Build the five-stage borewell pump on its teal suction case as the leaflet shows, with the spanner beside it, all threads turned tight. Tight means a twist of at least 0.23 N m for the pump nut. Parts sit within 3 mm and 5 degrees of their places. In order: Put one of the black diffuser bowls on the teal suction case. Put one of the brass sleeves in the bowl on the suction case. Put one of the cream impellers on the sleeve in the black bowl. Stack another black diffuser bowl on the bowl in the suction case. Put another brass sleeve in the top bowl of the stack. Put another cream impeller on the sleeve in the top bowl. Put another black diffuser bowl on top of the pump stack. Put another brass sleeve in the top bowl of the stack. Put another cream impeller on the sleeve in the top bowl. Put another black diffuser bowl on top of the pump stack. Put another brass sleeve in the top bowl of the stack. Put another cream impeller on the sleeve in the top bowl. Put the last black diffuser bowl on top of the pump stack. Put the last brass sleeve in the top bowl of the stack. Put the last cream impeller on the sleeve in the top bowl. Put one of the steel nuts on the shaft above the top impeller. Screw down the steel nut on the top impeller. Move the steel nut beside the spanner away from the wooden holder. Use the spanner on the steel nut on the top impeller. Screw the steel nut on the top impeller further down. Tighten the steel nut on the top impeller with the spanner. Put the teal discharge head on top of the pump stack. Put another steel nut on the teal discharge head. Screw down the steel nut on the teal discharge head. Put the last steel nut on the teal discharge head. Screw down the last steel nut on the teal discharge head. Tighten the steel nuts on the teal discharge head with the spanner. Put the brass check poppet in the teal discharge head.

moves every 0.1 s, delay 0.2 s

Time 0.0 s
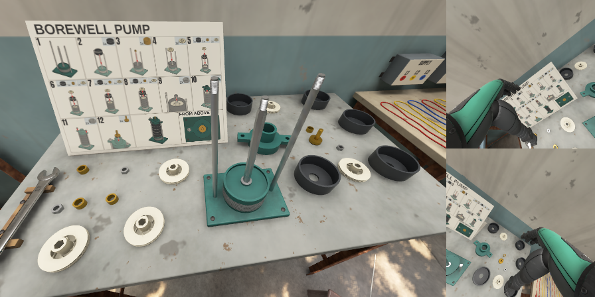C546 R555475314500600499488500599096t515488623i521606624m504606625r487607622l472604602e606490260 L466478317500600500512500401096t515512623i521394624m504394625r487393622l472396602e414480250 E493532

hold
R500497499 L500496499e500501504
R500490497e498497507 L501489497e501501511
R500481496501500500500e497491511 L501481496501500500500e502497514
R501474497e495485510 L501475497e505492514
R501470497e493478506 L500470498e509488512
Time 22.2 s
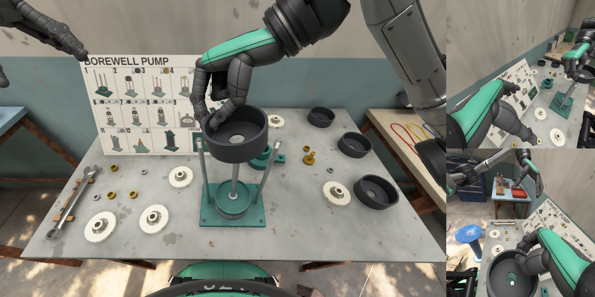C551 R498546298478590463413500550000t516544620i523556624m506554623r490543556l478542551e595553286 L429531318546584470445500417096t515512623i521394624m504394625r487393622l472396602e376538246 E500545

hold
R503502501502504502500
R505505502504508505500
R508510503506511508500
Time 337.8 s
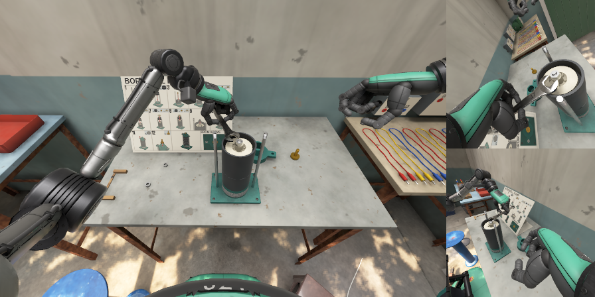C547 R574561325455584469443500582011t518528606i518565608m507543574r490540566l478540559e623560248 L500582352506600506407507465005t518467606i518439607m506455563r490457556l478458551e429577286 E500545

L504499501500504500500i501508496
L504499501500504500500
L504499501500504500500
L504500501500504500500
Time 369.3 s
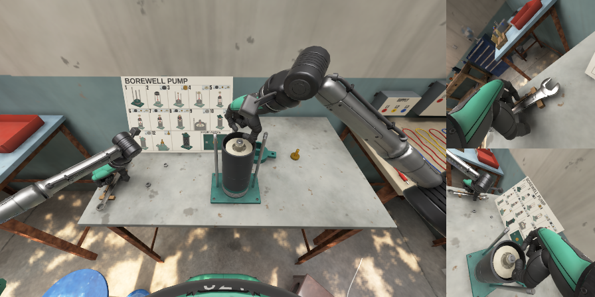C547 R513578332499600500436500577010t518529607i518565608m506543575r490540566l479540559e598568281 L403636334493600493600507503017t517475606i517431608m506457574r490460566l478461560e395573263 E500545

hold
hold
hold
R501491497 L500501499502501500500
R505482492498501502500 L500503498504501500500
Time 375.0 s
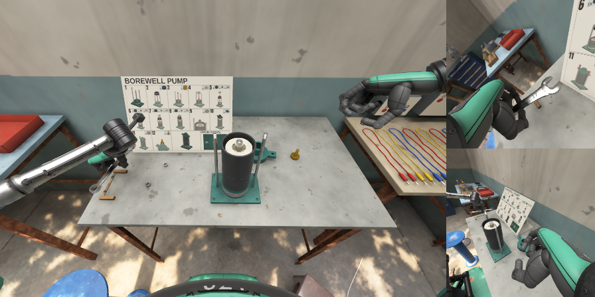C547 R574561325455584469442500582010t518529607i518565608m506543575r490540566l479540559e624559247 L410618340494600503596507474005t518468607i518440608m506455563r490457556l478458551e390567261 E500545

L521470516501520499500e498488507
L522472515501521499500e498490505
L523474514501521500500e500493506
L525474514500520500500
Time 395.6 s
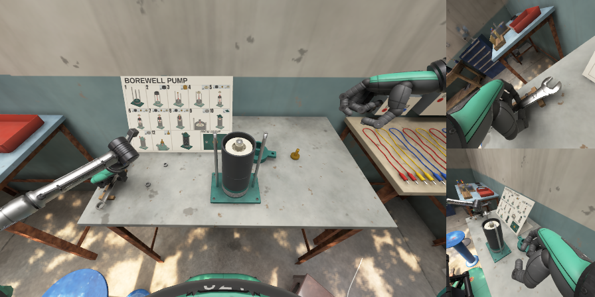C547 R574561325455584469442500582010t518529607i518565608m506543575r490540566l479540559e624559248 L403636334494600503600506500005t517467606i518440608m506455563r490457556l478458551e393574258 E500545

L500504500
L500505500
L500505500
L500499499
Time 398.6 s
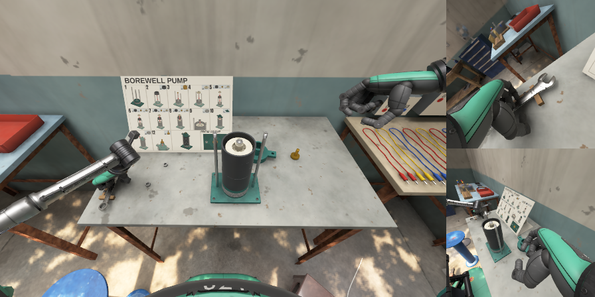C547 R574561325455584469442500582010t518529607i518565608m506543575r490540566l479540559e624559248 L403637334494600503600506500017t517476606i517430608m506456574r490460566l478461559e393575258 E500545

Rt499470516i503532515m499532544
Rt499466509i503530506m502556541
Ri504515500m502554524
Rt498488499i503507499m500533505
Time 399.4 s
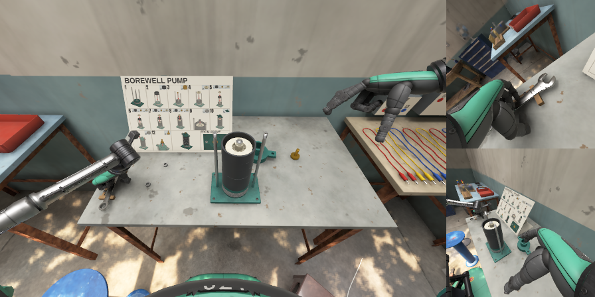C547 R574561325455584469442500582096t515488623i524605624m507606625r490540566l479540559e624559248 L403637334494600503600506500017t517476606i517431608m506456574r490460566l478461559e393575258 E500545

R484512516501500498500t500515501i500490500m500487500 L493490500
R475519525502500498500t500513500i500494498m500487500 L495480500
R469526531502501497500t500512500i500493499m500488500 L499471501500503500500
R467532534502501497500t500513500i500489500m500488500 L501463504502510499500
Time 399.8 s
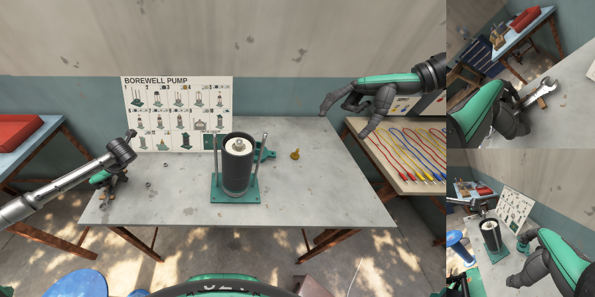C547 R570564329457585469442500582077t515501624i524592626m507594625r490540566l479540559e622560251 L402635334493600503600507500017t517476606i517431608m506456574r490460566l478461559e392574258 E500545

R469536535t500514500i500487500m500488500 L503458506504516498500
R472539535t500512500i500488500m500488500 L504455506504519498500
R474542534t500509500i500488500m500488500 L505454506504520497500
R475544532t500509500i500488500m500489500 L505454507504520497500
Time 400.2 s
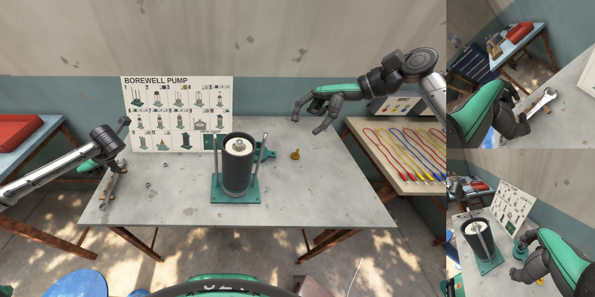C547 R556580345459586471443500582043t515518624i524577625m507576625r490540566l479540559e612568264 L403617336496600508598505481017t517476606i517431608m506456574r490460566l478461559e385565254 E500545

R475546531t500507500i500495500m500495500 L506454508505520497500e484470487
R474545531502501499500t500503500i500496500m500497500 L508455508505520498500e487471489
R472544530t500499500i500499500m500499500 L510455508504520497500e490474491
R472542528502501499500t500503499i500496499m500497499 L514455509504520497500e492479492
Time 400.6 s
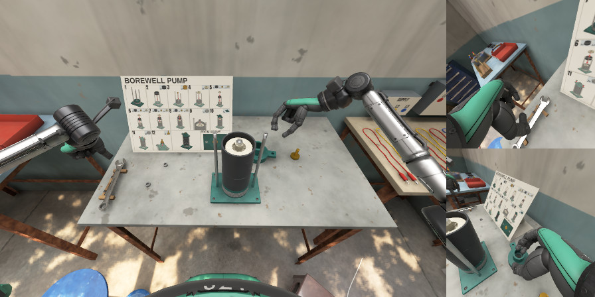C547 R547596356459586471443500582026t515527624i524568625m507567625r490540566l479540559e603573271 L405601338502599514590504458017t517476606i517431608m506456574r490460566l478461559e380557250 E500545

R474538525502501498500t500502500i500499500m500499500 L517455510504520497500
R481528519t500504500i500498500m500499500 L520457510504519496500
R488518512t500499501i500501501m500501501 L523458510503519495500
R494510506t500499500 L526458511502520495500
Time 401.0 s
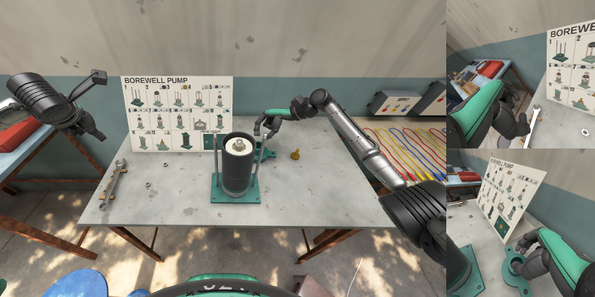C547 R536613368461588473443500582021t515529624i524565625m507565625r490540566l479540559e588576281 L413580343511598518573504432017t517476606i517431608m506456574r490460566l478461559e377547247 E500545

R496505504501501500500t500499500 L529458511502520495500
L531459511502520495500
R499501501 L531462510502520495500
L528467507502520495500
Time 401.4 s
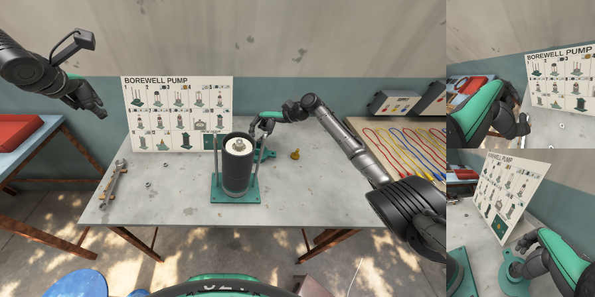C547 R533616370461588474444499583023t515528624i524566626m507565626r490540566l479540559e586576282 L424563347522596516551502414017t517476606i517431608m506456574r490460566l478461559e379548253 E500545

L523474501502519495500
L517481495502519495500
L511487491502520495500
L505494489501520495500
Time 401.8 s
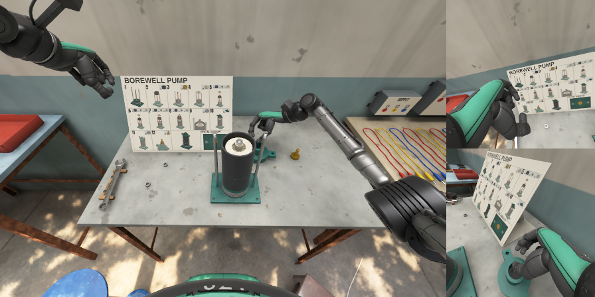C547 R533616370461588474444499583023t515528624i524566626m507565626r490540566l479540559e586576282 L435552348532594511526502403017t517476606i517431608m506456574r490460566l478461559e381549258 E500545

L501498489499520494500
L498502489498519494500e494495486
L496504488498519494500
L494505486498520494500
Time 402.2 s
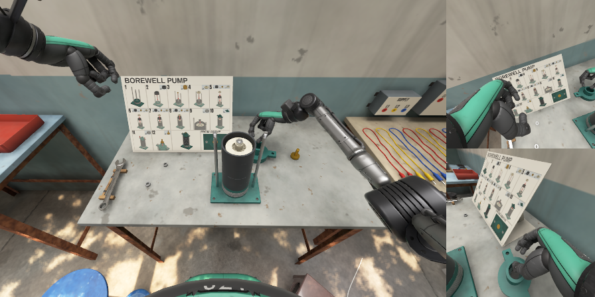C547 R533616370461588474444499583023t515528624i524566626m507565626r490540566l479540559e586576282 L436550343539592502501501400017t517476606i517431608m506456574r490460566l478461559e379548255 E500545

L493507484498520495500
L492509483498520495500
L490512482498520495500
L489514480498520494500
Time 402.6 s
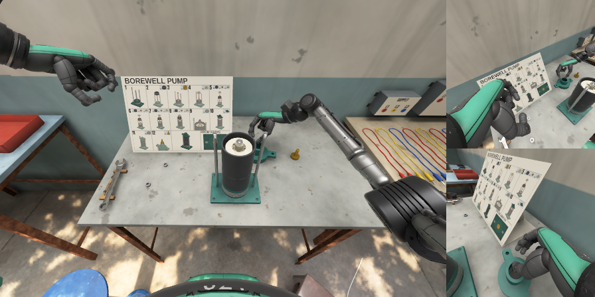C547 R533616370461588474444499583023t515528624i524566626m507565626r490540566l479540559e586576282 L434554336544588486470500404017t517476606i517431608m506456574r490460566l478461559e377547248 E500545

L488515479498519495500
L489513482498516496500
L492510486499512497500
L496505492
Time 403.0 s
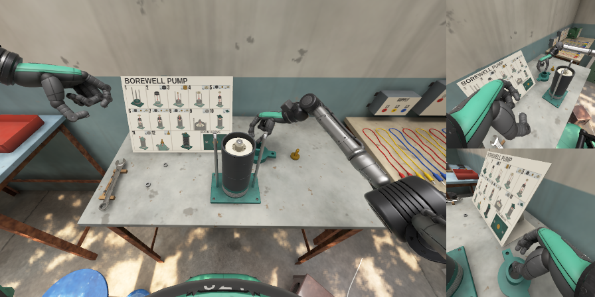C547 R533616370461588474444499583023t515528624i524566626m507565626r490540566l479540559e586576282 L429559328545585472447500415017t517476606i517431608m506456574r490460566l478461559e376548245 E500545

L498502497
hold
hold
R501508501
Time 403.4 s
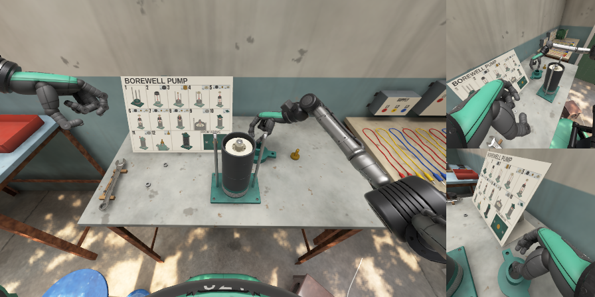C547 R533616370461588474444499583023t515528624i524566626m507565626r490540566l479540559e586576282 L428561326545584469443501418017t517476606i517431608m506456574r490460566l478461559e376548244 E500545

R501515501499501499500
R501519501
R500518501
R500517500
R500515499
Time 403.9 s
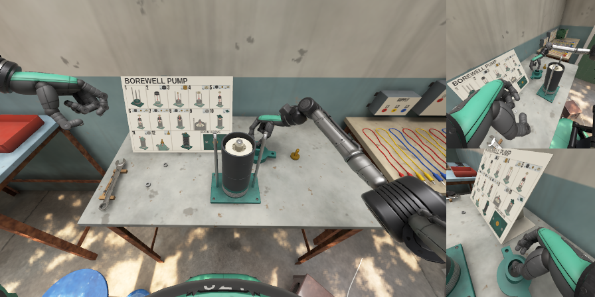C547 R534622370461588473444501583023t515528624i524566626m507565626r490540566l479540559e583577282 L428561326545584469443501418017t517476606i517431608m506456574r490460566l478461559e376548244 E500545

R500509499
hold
hold
Rt500503500i500495500m500497500
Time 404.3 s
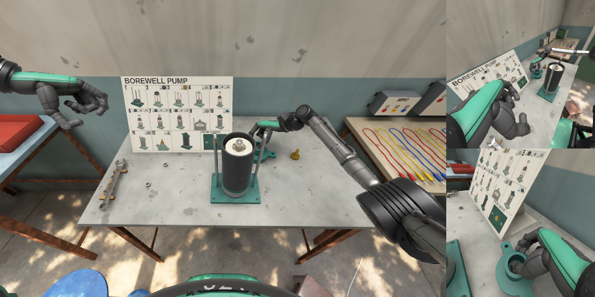C547 R534627370461588473444501583022t515528624i524566626m507565626r490540566l479540559e582578282 L428561326545584469443501418017t517476606i517431608m506456574r490460566l478461559e376548244 E500545

Rt500505500i500493500m500494500
Ri500493499
Rt500504500i500493499m500494500
Rt500504500i500494500m500494500
Rt500504500i500495500m500494500
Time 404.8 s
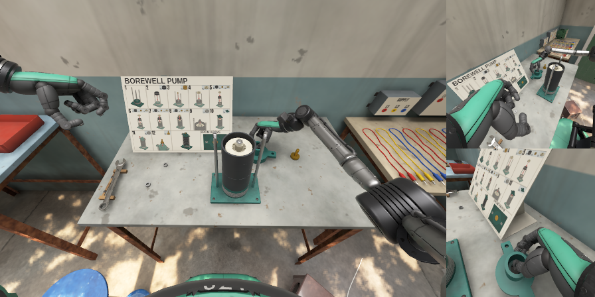C547 R534627370461588473444501583013t515532624i524559626m507560626r490540566l479540559e582578282 L428561326545584469443501418017t517476606i517431608m506456574r490460566l478461559e376548244 E500545

Rt500504500i500494500m500499499
Rt499505500i500500499
Rt499505500i499500499
Rt501509497i498492497m499494498
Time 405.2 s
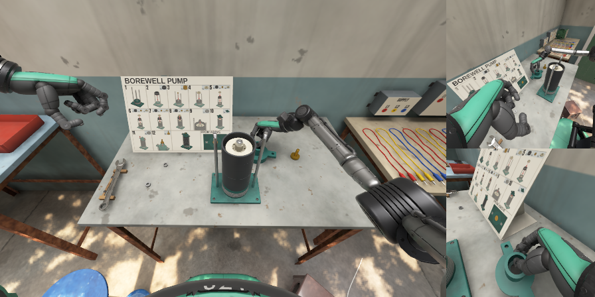C547 R534627370461588474444500583003t516537624i524554626m507556626r490540566l479540559e582578282 L428561326545584469443501418017t517476606i517431608m506456574r490460566l478461559e376548244 E500545

Rt504530484i495479492m498483491r500501498l500500498
Rt506539475i493474488m498478487r500500497
Rt507538476m499480488r500500497l501500497
Ri494477488r500500497
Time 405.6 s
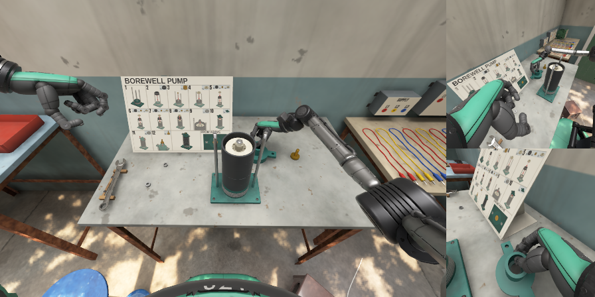C547 R534627370461588473444501583000t515540624i524552626m506555625r490540565l479540559e582578282 L428561326545584469443501418017t517476606i517431608m506456574r490460566l478461559e376548244 E500545

Rt507538477r500500497l501500498
Rr500500497l500500498
hold
Rr500501497l500500498
R500498501
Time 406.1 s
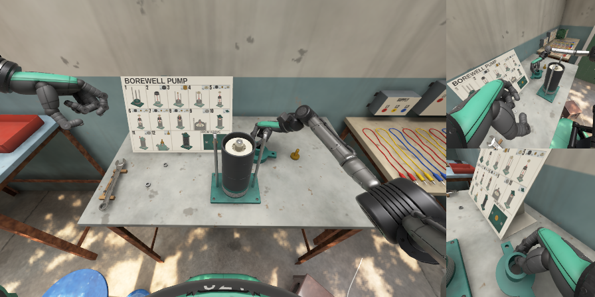C547 R534627370461588474445500583000t514541623i524551626m506554625r490540560l479540554e582578282 L428561326545584469443501418017t517476606i517431608m506456574r490460566l478461559e376548244 E500545

Rr500501498l500501498
hold
Rr499501498
hold
R500494499r500501499l500501499
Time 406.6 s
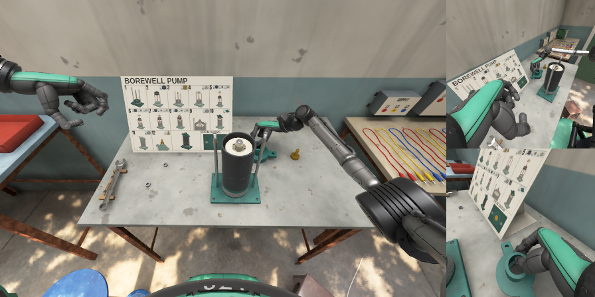C547 R534627370461588473444501583000t514541623i524551626m506554625r490541557l479541552e582578282 L428561326545584469443501418017t517476606i517431608m506456574r490460566l478461559e376548244 E500545

R499486499
R497475498t508540474i493477487r500501499
R494465497500499500500t510545469i492475486m498477486
R491455494t512549463i492474485m498474483
R487448491499499500500t513551460i492474484m498473482
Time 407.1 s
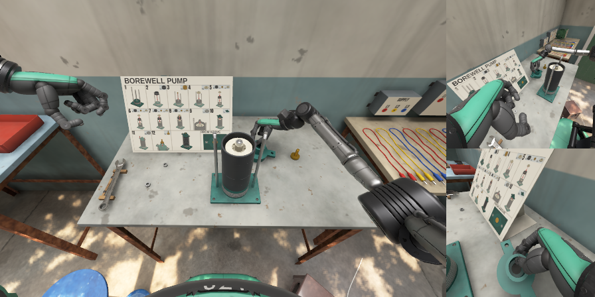C547 R533623370461588473444501583000t513540624i524549625m506555625r490542556l478542551e583578282 L428561326545584469443501418017t517476606i517431608m506456574r490460566l478461559e376548244 E500545

R485445489499498500500t514551460
R485445489
R485445489499498500500e505485509
R485445489498498499500e503483511
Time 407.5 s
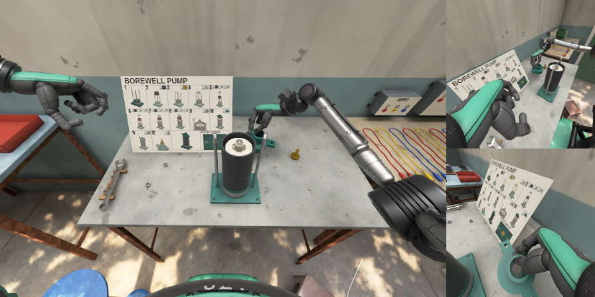C547 R528604367462588472443501582000t512540623i523548625m506555625r490543556l478542551e587575282 L428561326545584469443501418017t517476606i517431608m506456574r490460566l478461559e376548244 E500545

R485445488498498499500e500482512
R484446487498498500500e497482512
R484447483498497500500 L500499499
R484449479498497498500
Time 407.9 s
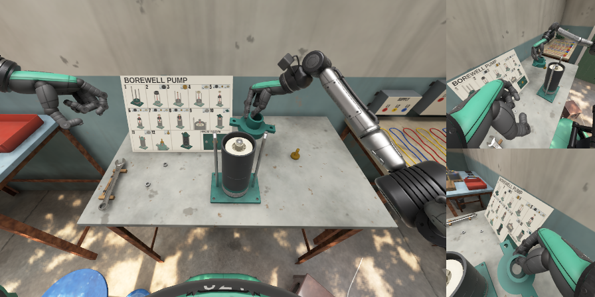C547 R522583362463588470441502581000t512540623i523548625m506555625r490543556l478542551e588569286 L428560326545584469443501418017t517476606i517431608m506456574r490460566l478461559e376548244 E500545

R485458470498496497500
R487472459498494496500
R487484453497492497500
R485488456497493497500
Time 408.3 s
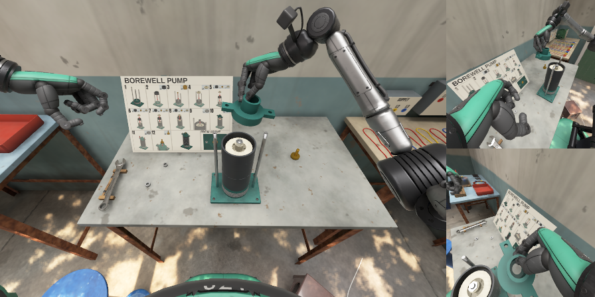C547 R515562351467588466437506578000t512540623i523548625m506555625r490543556l478542551e588562289 L428561326545584469443501418017t517476606i517431608m506456574r490460566l478461559e376548244 E500545

R485492467497495498500t515551459m498473481
R489498479498496499500
R494502489
R498503495499499500500
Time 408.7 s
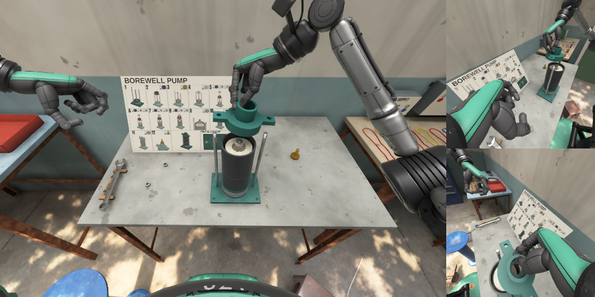C547 R510559336473588461431510572000t512540623i523549625m506555625r490543556l478542551e588564289 L428560326545584469443501418017t517476606i517431608m506456574r490460566l478461559e376548244 E500545

R500502499
R501501500
R500499500499500499500
hold
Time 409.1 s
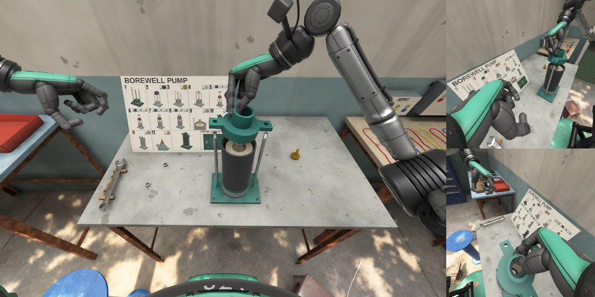C547 R509561333473588460430511571000t513540623i523549625m506555625r490543556l478542551e588565288 L428560326545584469443501418017t517476606i517431608m506456574r490460566l478461559e376548244 E500545

hold
hold
hold
hold
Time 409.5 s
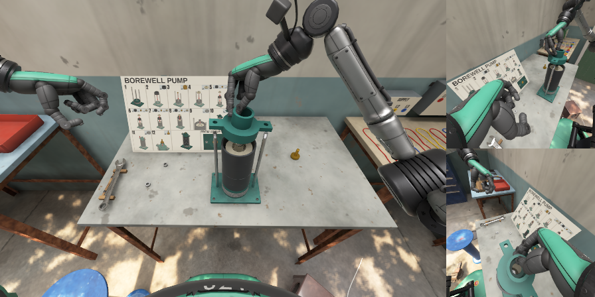C547 R509561334474588460430511570000t513540623i523549625m506555625r490543556l478542551e588565288 L428560326545584469443501418017t517476606i517431608m506456574r490460566l478461559e376548244 E500545

hold
R501498499t516551459
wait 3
R499498497501502497500
R498498494501505493500
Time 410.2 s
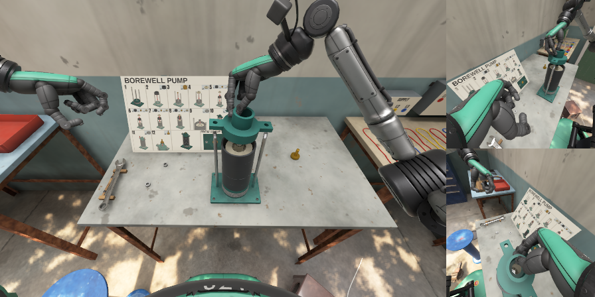C547 R509561333474588460430511570000t513540623i524549625m506555625r490543556l478542551e588565288 L428560326545584469443501418017t517476606i517431608m506456574r490460566l478461559e376548244 E500545

R498498493502505492500
R498497494501504493500
R499497496501503496500
R499497498500502497500
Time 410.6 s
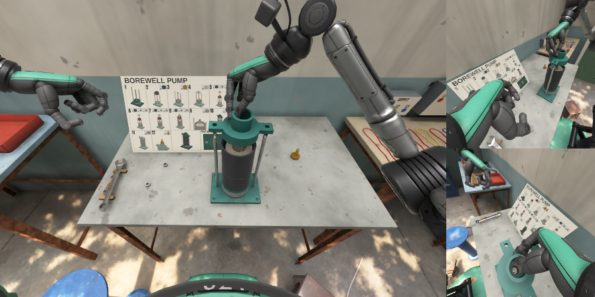C547 R508562332479590463435515574000t513540623i524549625m506555625r490543556l478542551e589563289 L428561326545584469443501418017t517476606i517431608m506456574r490460566l478461559e376548244 E500545

hold
R500498499
Rt516551458m498472480
hold
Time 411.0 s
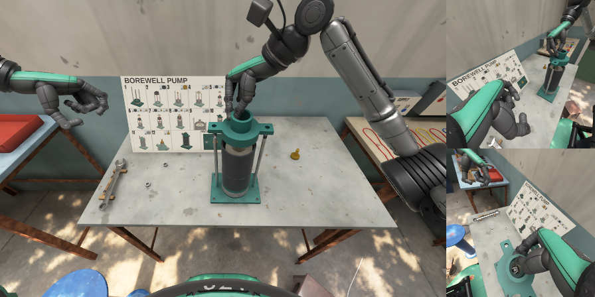C547 R508561331481591464437517576000t513540623i524549625m506555625r490543556l478542551e588562289 L428560326545584469443501418017t517476606i517431608m506456574r490460566l478461559e376548244 E500545

hold
R500498500
R500501500500498499500
R500503500
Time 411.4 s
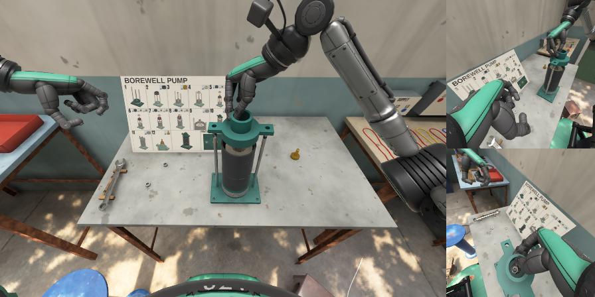C547 R508562331481591464437517576000t514540623i524549625m506554625r490543556l478542551e588563289 L428560326545584469443501418017t517476606i517431608m506456574r490460566l478461559e376548244 E500545

R500503500
R500503500
R500503500
R500497499
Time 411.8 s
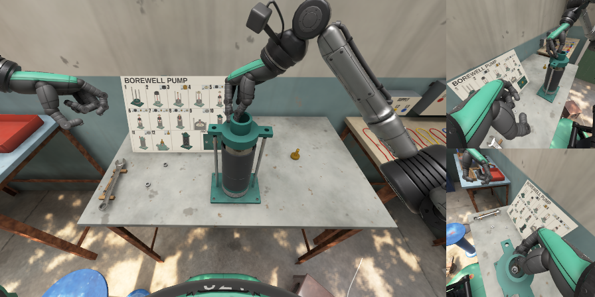C547 R508563331482591463436517575000t514540623i524549625m506554625r490543556l478542551e588563289 L428561326545584469443501418017t517476606i517431608m506456574r490460566l478461559e376548244 E500545

hold
R500497500
Ri491472483
hold
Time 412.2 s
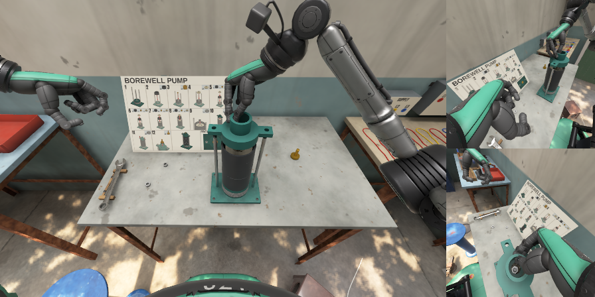C547 R508563331482591463436517575000t514540623i524550625m506554625r490543556l478542551e588563289 L428561326545584469443501418017t517476606i517431608m506456574r490460566l478461559e376548244 E500545

hold
R500498500
R500498501
R500499500
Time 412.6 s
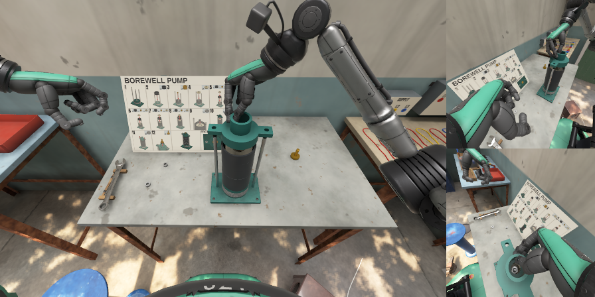C547 R508563331482591463436517575000t514540623i524550625m506554625r490543556l478542551e588563289 L428560326545584469443501418017t517476606i517431608m506456574r490460566l478461559e376548244 E500545

hold
R501499498
hold
R501499500
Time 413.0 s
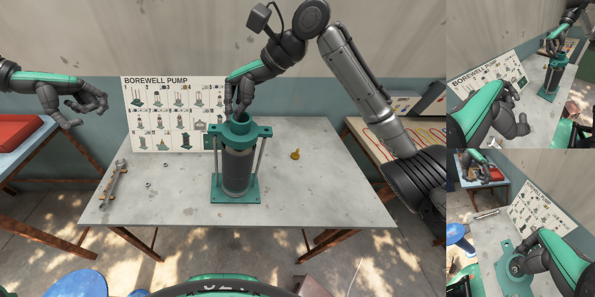C547 R508563331482591463436517575000t514540623i524550625m506554625r490543556l478542551e588563289 L428560326545584469443501418017t517476606i517431608m506456574r490460566l478461559e376548244 E500545

R501499501
R500500500
hold
hold
R500501499
